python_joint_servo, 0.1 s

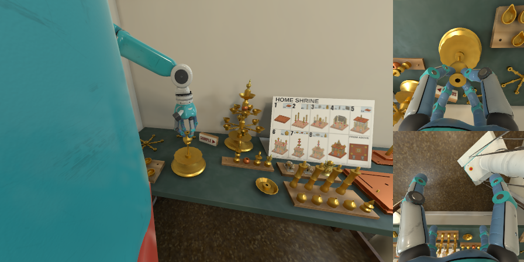R joints 64 47 -70 137 75 -94 6, 276 -151 251, 0 0 -100, -8 100 0, 126, tips 0 -73 123, 72 0 123, 0 72 123, -72 0 123. L joints 14 92 -42 113 80 -60 31, 317 493 165, 4 -2 -100, -100 -6 -4, 15, tips 0 15 122, 17 0 122, 0 -14 122, -13 0 122. Torso joints 559. Base. Head 60 28. Camera 122 79 421, 44 76 -47, 87 -50 0
right.servo_j([1.113, 0.818, -1.218, 2.390, 1.306, -1.639, 0.097])
right.gripper.move(0.126)
right.move_thumb(0.000, -0.073, 0.123)
right.move_index(0.072, 0.000, 0.123)
right.move_middle(0.000, 0.072, 0.123)
right.move_ring(-0.072, 0.000, 0.123)
left.servo_j([0.243, 1.600, -0.729, 1.965, 1.403, -1.052, 0.545])
left.gripper.move(0.015)
left.move_thumb(0.000, 0.015, 0.122)
left.move_index(0.017, 0.000, 0.122)
left.move_middle(0.000, -0.014, 0.122)
left.move_ring(-0.013, 0.000, 0.122)
torso.move(0.559)
base.move(0.000, 0.000, 0.000)
head.move(1.048, 0.492)

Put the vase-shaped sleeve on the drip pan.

right.servo_j([1.112, 0.819, -1.218, 2.391, 1.305, -1.638, 0.097])
left.servo_j([0.241, 1.600, -0.730, 1.967, 1.401, -1.050, 0.547])
left.gripper.move(0.000)
left.move_thumb(0.000, 0.003, 0.115)
left.move_index(-0.002, 0.000, 0.112)
left.move_middle(0.001, 0.003, 0.113)
left.move_ring(0.003, 0.000, 0.113)
